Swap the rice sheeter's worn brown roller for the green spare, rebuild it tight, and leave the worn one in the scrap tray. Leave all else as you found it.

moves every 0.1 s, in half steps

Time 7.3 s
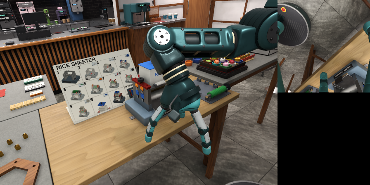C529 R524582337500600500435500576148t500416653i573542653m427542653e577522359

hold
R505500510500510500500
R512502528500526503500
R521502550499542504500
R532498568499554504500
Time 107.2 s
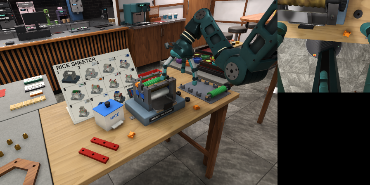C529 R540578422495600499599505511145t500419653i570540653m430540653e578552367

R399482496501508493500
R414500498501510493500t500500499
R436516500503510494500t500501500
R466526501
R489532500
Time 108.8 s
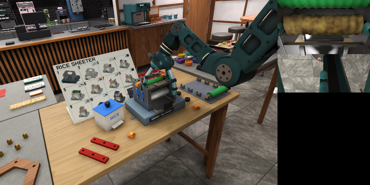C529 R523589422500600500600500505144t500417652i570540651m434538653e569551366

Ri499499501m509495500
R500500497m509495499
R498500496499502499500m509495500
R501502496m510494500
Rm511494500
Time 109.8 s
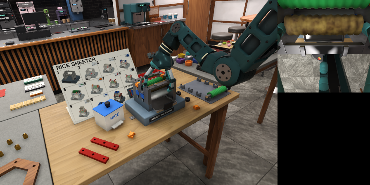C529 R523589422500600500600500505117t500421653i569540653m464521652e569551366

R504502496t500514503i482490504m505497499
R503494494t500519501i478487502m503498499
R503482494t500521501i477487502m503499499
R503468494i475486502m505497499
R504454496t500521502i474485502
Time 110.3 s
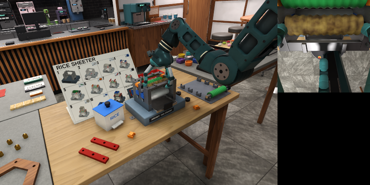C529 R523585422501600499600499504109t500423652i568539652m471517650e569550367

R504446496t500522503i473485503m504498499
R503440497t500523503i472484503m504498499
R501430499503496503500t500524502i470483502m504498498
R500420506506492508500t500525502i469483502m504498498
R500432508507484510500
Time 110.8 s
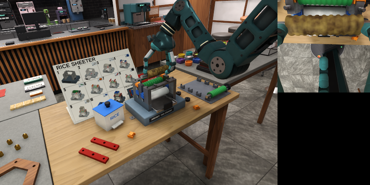C529 R523568422497600502600503509105t500424652i568539652m477513648e567547372

R502454510507480510500
R499466518509478511500
R497466530510476512500
R497474541510476510500
R500488550510478510500i468483503m500500501
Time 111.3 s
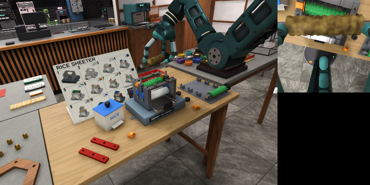C529 R523560429486599508595510530104t500424652i568540652m477513648e567543379

R501510551510478507500i468483503
R504526545510478507500i468483502
R502536530509480505500i467483502
R502538516507484504500i467483503
R500526506504490501500i467484503
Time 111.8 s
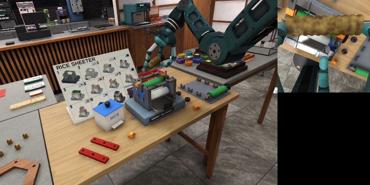C529 R523567438480597512588512546104t500424652i568540651m477513649e569541383

R501508501503496500500i467484503
R500498500i467484503
Ri467484503
R500498497i467484503 B501500499
Ri467484503 B506500495
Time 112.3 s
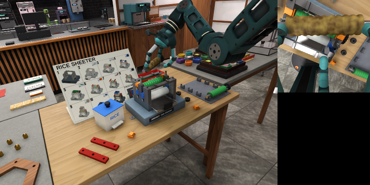C529 R523568439480597512587512548104t500424652i568540651m477513649e569541383

Ri467485503 B515500488
Ri467485503 B527499479
Ri467485503 B538499470
R494504506i467485503 B548498464
Ri467485503 B555498459
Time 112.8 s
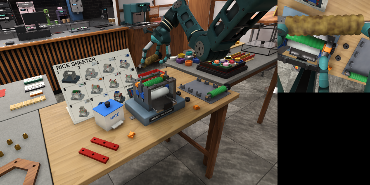C529 R520568452481597514591512541104t500424652i568540651m477513649e561541393

Rt501524503i466485503 B561497454
Rt501524503i466486503 B565497451
R501498501t501524503i466486503 B568497449
Rt501524503i466486503 B567497450
Rt501524503i466486503 B565497450
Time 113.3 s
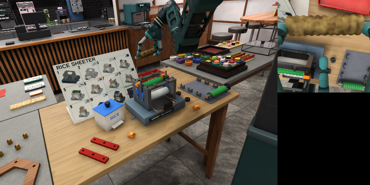C529 R515568485484597517597511523104t500424652i568539651m477513649e545541419

R503498500t501524502i466486502 B562497453
R504496498501500501500t501524502i466486502 B557498458
Rt501524502i466487502 B549498464
Rt501524503i466487503 B540499470
R503496494t501524503i466487503 B530499478
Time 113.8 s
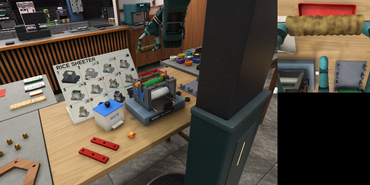C529 R517569514487597519599512508104t500424652i569540651m477513649e537541442

Rt501524503i466487503 B519499486
R500496494t501524503i465487503
Rt501524503i465487503
Rt501524503i465488503
Rt501524502i465488502
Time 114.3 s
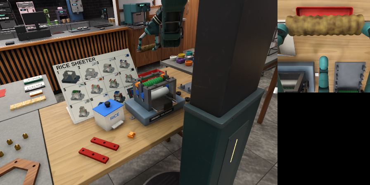C529 R517568515487597520599512506104t500424652i569540651m477513649e535541445

Rt501524502i465488502
Rt501524502i465488502
Rt501524503i465488503
Rt501524503i465488503
Rt501524503i465488503
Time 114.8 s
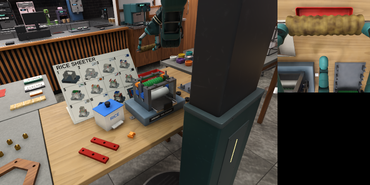C529 R517569516487597520599512506104t500424652i569540651m477513649e535541445

Rt501524503i465489503
R500502500t502524502i464489502 B500500500
R499524501t502524502i464489503
R499548499t502524502i464489502
R500562497t502524502i464489502
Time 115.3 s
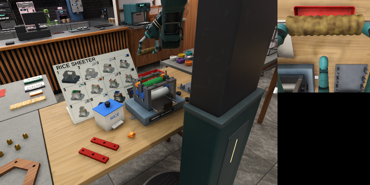C529 R517574516487597520599512506104t500424652i569540651m477513649e535542444

R500564497t502524502i464489502
R499566499t502523503i464490503
R499568499t502523503i464490503
R499568499t502523502i463490503
R499566499t502524502i463490503
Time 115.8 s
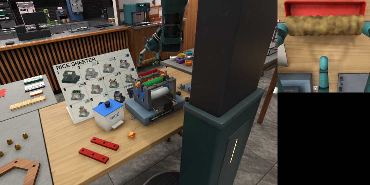C529 R517594516487597520599512506104t500424652i569540651m477513649e534545440

R499566499t502523502i463490502
R500566497t502523502i463490502
R500566497t502523503i463490503
R500566500503500500500t502523503i463491503
R500560500t502523503i463491503
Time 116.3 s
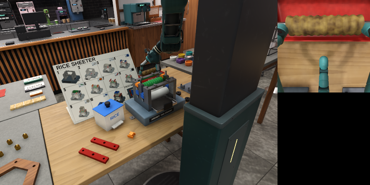C529 R517612515487597520599512506104t500424652i568540651m477513649e534545440

R500554500t502523502i463491502
R500540500501500501500t502523502i463491502
R500528500t502523502i463491502
R500512500t502523503i463491503
Rt502523503i463491503
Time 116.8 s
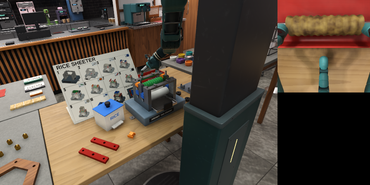C529 R517620516487597521599512506104t500424652i568540651m477513649e535542444

R500502497t502523503i463491503
Rt502523503i463492503
Rt502523503i463492503
R499502499t502517503i474489504
R499504499t501506501i491498502
Rt500499500i501500500m500500501
Rt500499500m499501502
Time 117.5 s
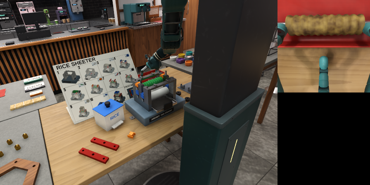C529 R517621515487597521599512506107t500422651i570541650m477513649e535542444

Rt500498500i501501501m498501502
Rt500498500i501501501m497501502
R500502500t500497500i503502501m491505502
Rt500496500i503502502m477514503
Rt500495500i501501502m466520502
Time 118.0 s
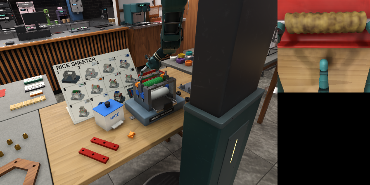C529 R516621515487597521599512506127t500417651i576544651m462522654e535542444

Rt500496501i499499502m464521501
R500496500t500500501i497498501m474515498
R500488497t500503501m480512497
R500478497m485508495
R500462500m495503498
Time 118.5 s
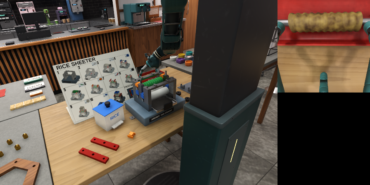C529 R516617515487597521599512506148t500417652i573542653m426543652e535543442

R504454498m501499500
R524464489496502499500
R548478479493506499500
R573484467491512497500
R589484461491516497500
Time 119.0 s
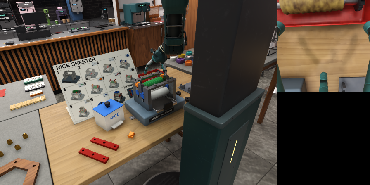C529 R528609510489598517599511500148t500418652i573542653m428541652e538547437

R596482456490516499500
R598482455489516497500i499499500
R597484459489518495500i498499500
R597486462487518493500
R599486462489518495500
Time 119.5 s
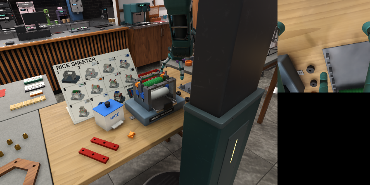C529 R555605499494600508598507483148t500418652i571541653m428541652e547548431

R599484462490518496500
R598484461491518497500
R598484461493516496500
R597484459493516496500
R591486462494514497500
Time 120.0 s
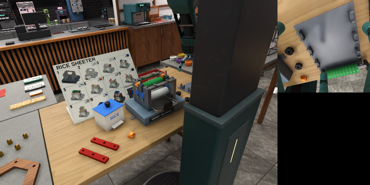C529 R579601489497600503595503469148t500418652i571541653m428541652e557546429

R576488470494512497500
R555492477494508494500
R528496488496504496500
hold
hold
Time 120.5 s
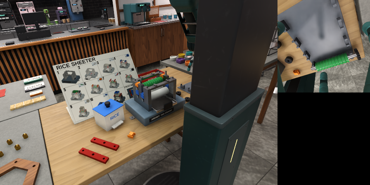C529 R591600484500600499593500463148t500418652i571541653m428541652e563544429

hold
R500500500
hold
B497500502
B490500507
B479500516
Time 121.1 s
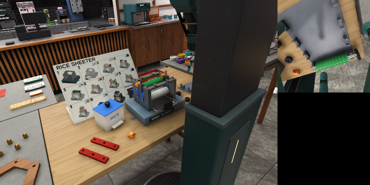C529 R591600483500600499593500463148t500418652i571541653m428541652e564544428

B468499524
R503498494 B457499531
B448498536
B442498542
R501500499 B438497546
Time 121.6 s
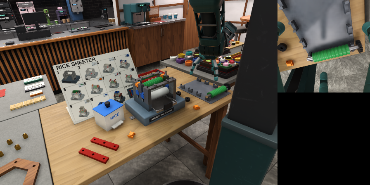C529 R593600470500600499597500475148t500418652i571541653m428541652e572544413

B434497548
B432497549
B433497548
B436497547
B441498543
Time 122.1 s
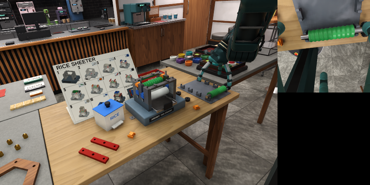C529 R599599452500600499600500493148t500418652i571541653m428541652e589544391

B447498539
B456498533
B466499526
B476499516
R499500501 B487499509
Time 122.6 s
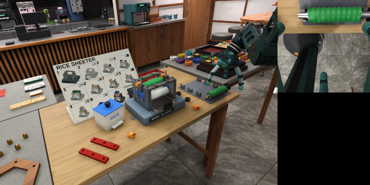C529 R604599441500600499600500504148t500418652i571541653m428541652e601544380

hold
hold
hold
hold
R501500499
